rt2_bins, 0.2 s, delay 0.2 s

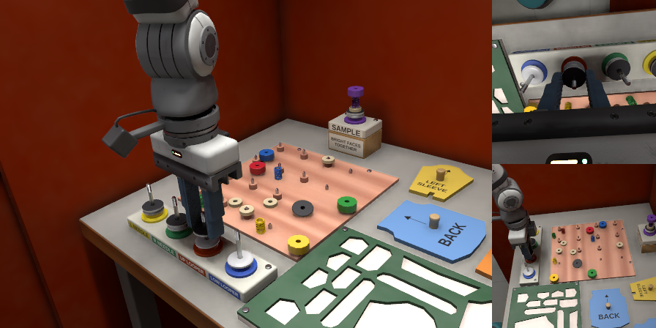R 448 -55 53, 0 0 -100, 52 85 0, 31. Base. Camera 7 -243 368, 86 25 -45, 23 -97 -9

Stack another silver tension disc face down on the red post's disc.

0 128 128 124 128 128 128 203 128 128 128
